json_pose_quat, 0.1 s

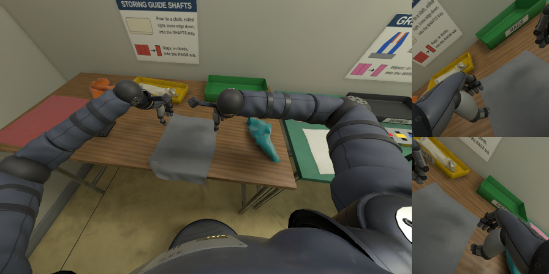R 511 -142 937, 3 7 -100, 96 -28 1, 43, tips 15 18 124, 21 76 125, 4 76 125, -13 77 122, -27 79 110. L 586 59 938, -3 -7 -100, -92 40 0, 43, tips 15 -18 124, 21 -76 125, 4 -76 126, -13 -76 122, -28 -79 109. Base. Head -12 52. Camera 124 -16 1362, 60 -13 -79, -21 -98 0
{"right": {"position": [0.511, -0.142, 0.937], "rotation": [0.019, -0.799, -0.600, -0.030], "gripper": 0.043, "thumb": [0.015, 0.018, 0.124], "index": [0.021, 0.076, 0.125], "middle": [0.004, 0.076, 0.125], "ring": [-0.013, 0.077, 0.122], "little": [-0.027, 0.079, 0.110]}, "left": {"position": [0.586, 0.059, 0.938], "rotation": [0.029, 0.549, -0.835, 0.020], "gripper": 0.043, "thumb": [0.015, -0.018, 0.124], "index": [0.021, -0.076, 0.125], "middle": [0.004, -0.076, 0.126], "ring": [-0.013, -0.076, 0.122], "little": [-0.028, -0.079, 0.109]}, "base": [0.000, 0.000, 0.000], "head": [-0.209, 0.906]}

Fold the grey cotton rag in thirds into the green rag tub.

{"right": {"position": [0.509, -0.135, 0.916], "rotation": [0.019, -0.802, -0.596, -0.029], "gripper": 0.044, "ring": [-0.013, 0.076, 0.122], "little": [-0.027, 0.078, 0.110]}, "left": {"position": [0.586, 0.065, 0.917], "rotation": [0.027, 0.545, -0.838, 0.023], "middle": [0.004, -0.075, 0.126], "little": [-0.028, -0.078, 0.109]}, "head": [-0.207, 0.904]}
